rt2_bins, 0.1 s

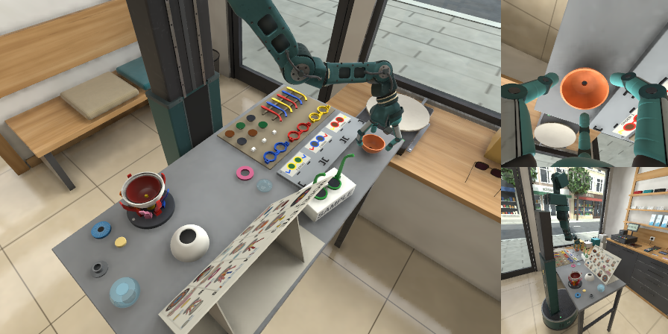R 458 326 47, 0 0 -100, -100 10 0, 89, tips 0 -53 152, 45 26 152, -46 26 152. Base. Camera 579 -535 759, -40 52 -75, 78 62 1

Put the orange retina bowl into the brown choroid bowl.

0 128 128 128 128 128 128 109 128 131 128 126 127 128 130 127 128 128 128 128
